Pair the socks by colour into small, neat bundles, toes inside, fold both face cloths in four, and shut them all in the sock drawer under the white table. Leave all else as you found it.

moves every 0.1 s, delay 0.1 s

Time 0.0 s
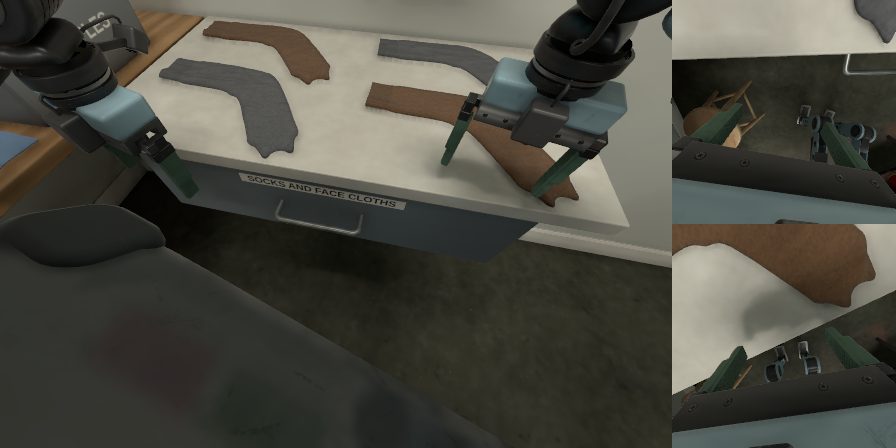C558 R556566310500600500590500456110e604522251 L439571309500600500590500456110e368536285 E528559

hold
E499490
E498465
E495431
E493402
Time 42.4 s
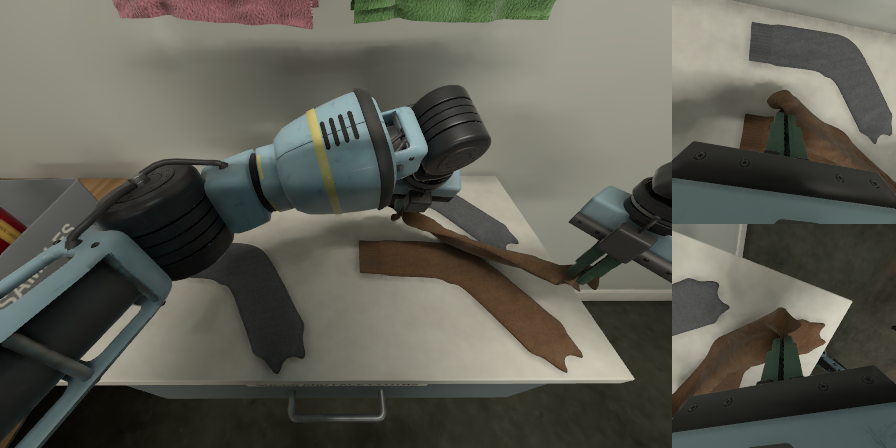C548 R594586300500600500556500417003e646542245 L534586336502591541600501495003e459550293 E500548

R493511488 L493511489496500500500
R493512489 L494512490497500500500
R494512490 L494513490496500501500
R494512491 L494513491496500501500e493505500
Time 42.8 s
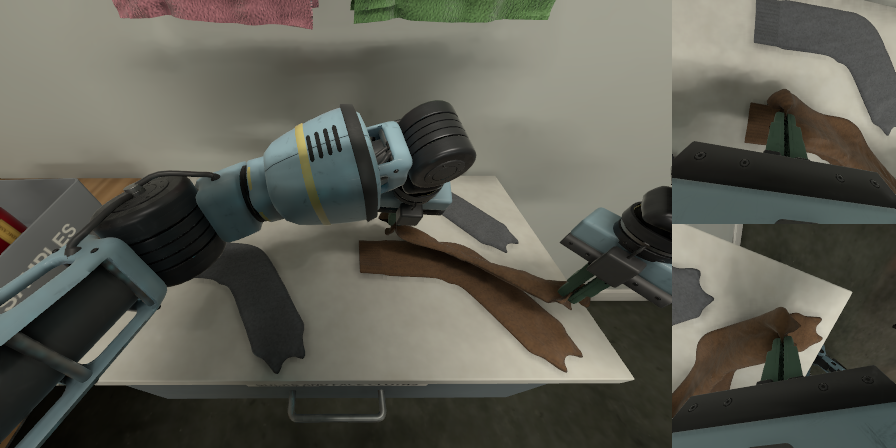C548 R591591295500600500556500417003e647543243 L531591331502593536600500495003e456554293 E500548

R494513491500500501500 L494514491497500500500
R495514491 L495514491497500500500
R495514491 L495514491496500501500
R495514492 L495514492497500501500
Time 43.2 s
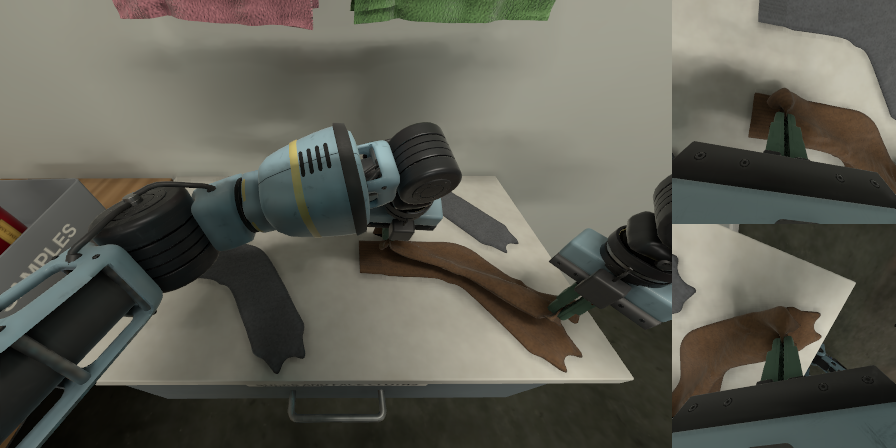C548 R589597291499600500556500417003e647544241 L528597326502595531600500495003e453557293 E500548

R496515494 L495515494497500500500
R497515495 L497515495497500500500
R498514497 L498514497
R499513498 L499513498
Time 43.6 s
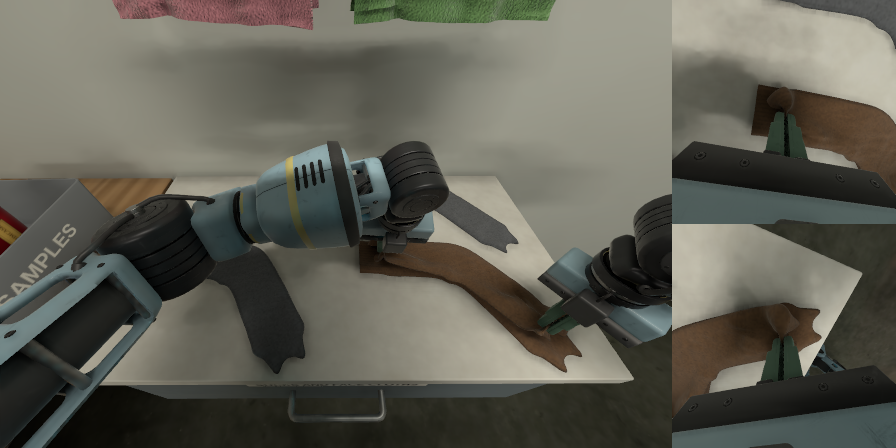C548 R587603288499600500556500417003e648546240 L527603324501597526600500495003e451561292 E500548

R499509499 L499509499
R499506500 L500506500
R500503500 L500503500
hold
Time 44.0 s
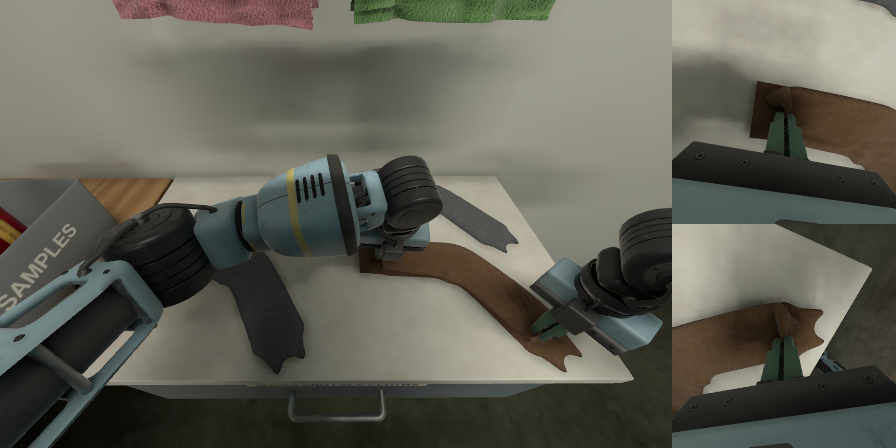C548 R587607288499600500556500417003e647547240 L526608323501597526600500495003e451564291 E500548

hold
hold
R501502498500500500510 L498503501500500500510
R502503497500500500516 L496504501500500500516
R502502496 L496503500
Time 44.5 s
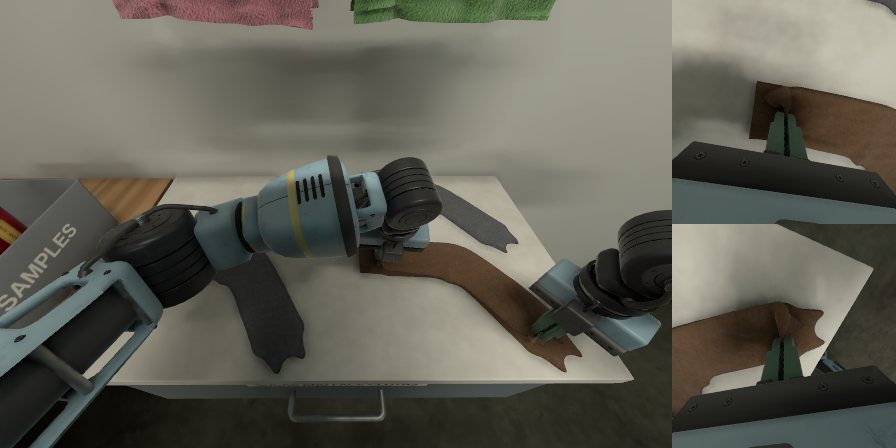C548 R587608287499600500556500417003e647547240 L526608323501597526600500495005e451564291 E500548

R502501496500500500524 L496501500500500500509
R503501496 L496501500
R503500497500500500526 L495500500500500500507
R502500497 L495500501
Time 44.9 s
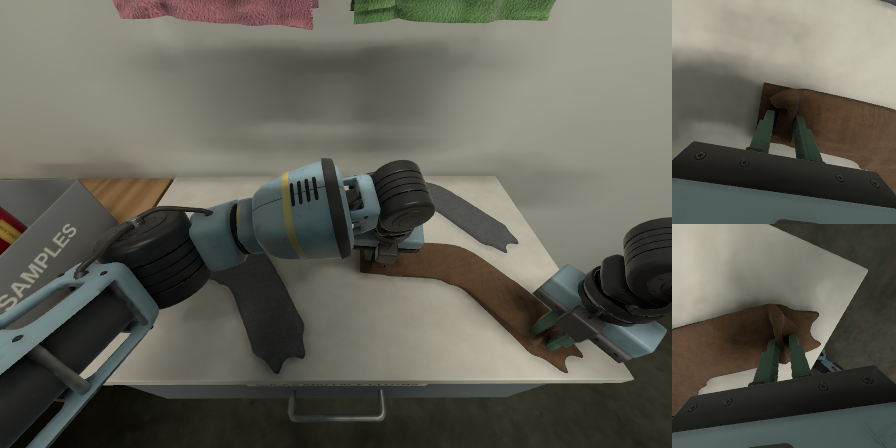C548 R588609286499600500556500417023e648547238 L524609323501597526600500495027e449565291 E500548

R502500496500500500507 L496501501500500500508
R502500496 L496501500
R502500497 L496500500
R502498498 L497498501
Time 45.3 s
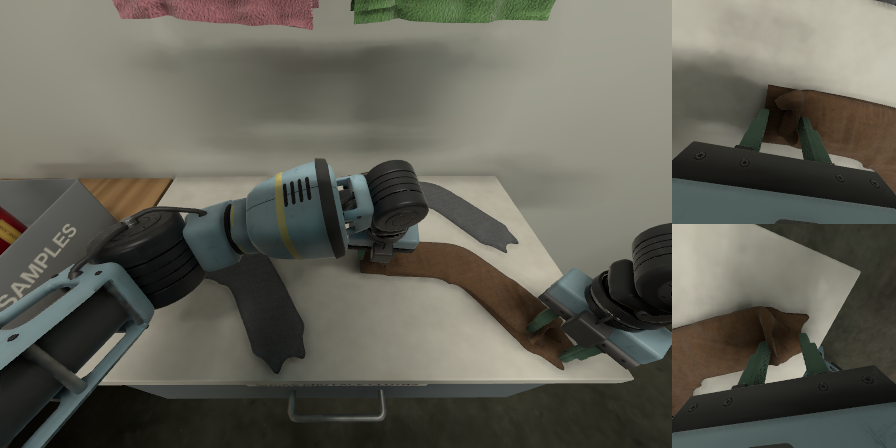C548 R589609284499600500556500417042e649546236 L522609323501597526600500495042e447565291 E500548

R501495499 L499496500
R500490500 L500491500
R500486500 L500486500e500490503
R500483500 L500482500e499488503
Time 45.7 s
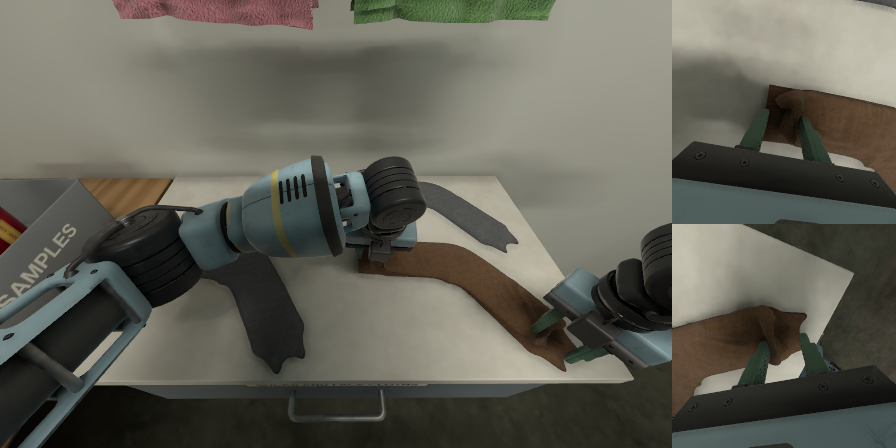C548 R590606284499600500556500417042e649545235 L521607323501597526600500495042e446564292 E500548

R500483500 L500482500e501490502
R500489500 L501488500e500494501
R500497500
L500500500
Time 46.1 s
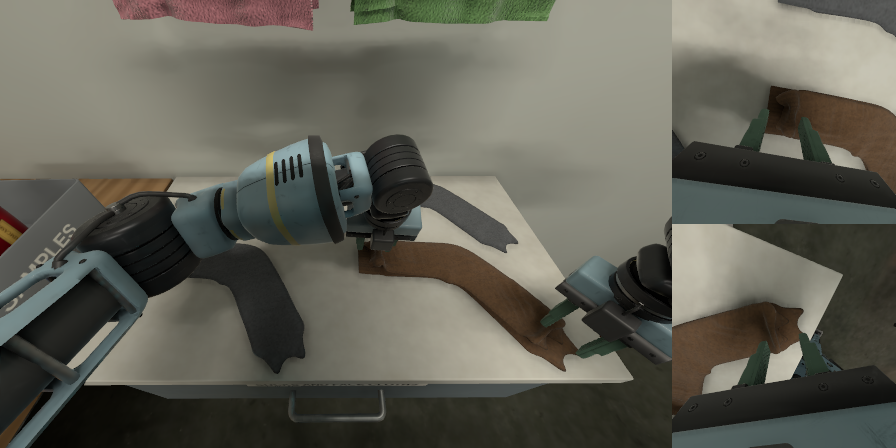C547 R590600284499600500556500417042e649544235 L522600323501597526600500495042e446560293 E500548

hold
hold
L495498500
R499501501 L490494500
R499501502 L482490499499499500500
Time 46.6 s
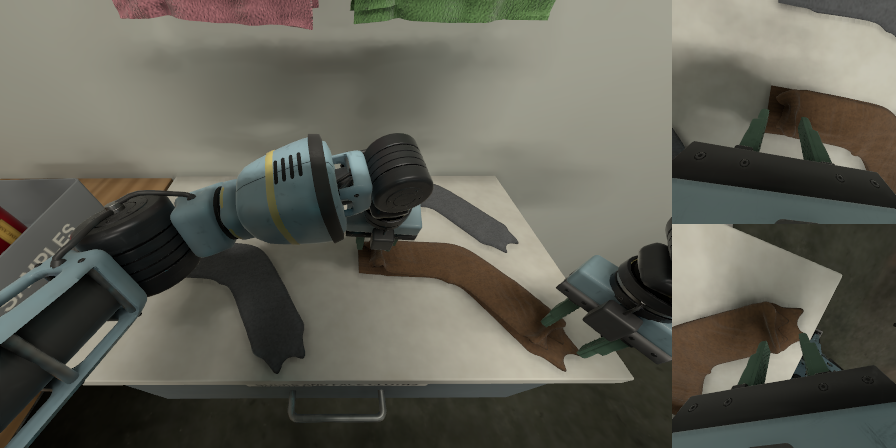C548 R590600284499600500556500417042e649544235 L521600323501597526600500495042e446560293 E500548

R499502503500499499503 L475487498498498500500
R498503503 L468484498e470484503
R498503502500499500500 L464483498498498500500e464480502
R499503502500499500500 L462484497498498500500e463483499
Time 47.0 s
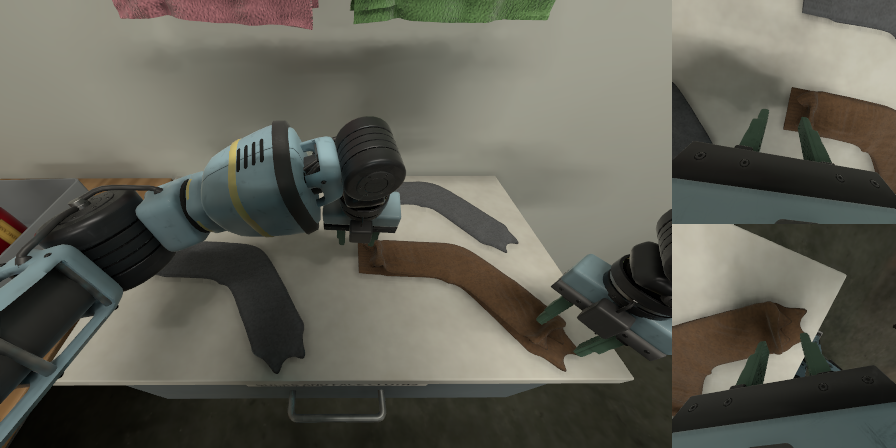C548 R589601285500600500557500418045e649545236 L511595322501597524600500497042e436557293 E500548

R499504502500498500500 L462488496498498500500e462485496
R499504501 L462492496498498500500e462487494
R500504500 L461496495497498500500e463495491
R500503500 L460497495e464499489
